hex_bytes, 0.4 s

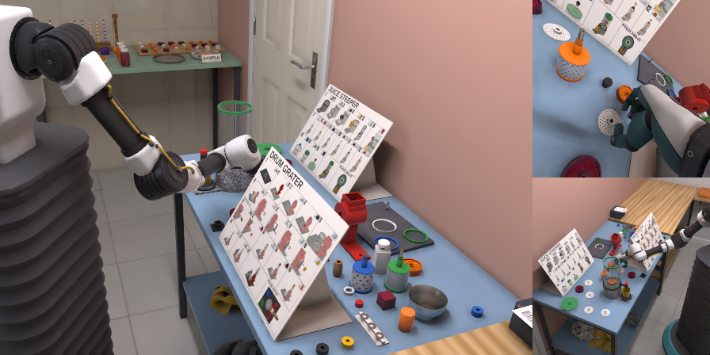R 51 783 1373, 0 100 0, 96 0 28, 15, tips 17 25 106, 17 67 107, 6 43 73, -10 40 65, -21 39 59. Base. Camera 822, 2 45 89, 100 -4 0

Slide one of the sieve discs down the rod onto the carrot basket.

7FE807813800800800D64800800800800800800800800800800800800800800800800800800
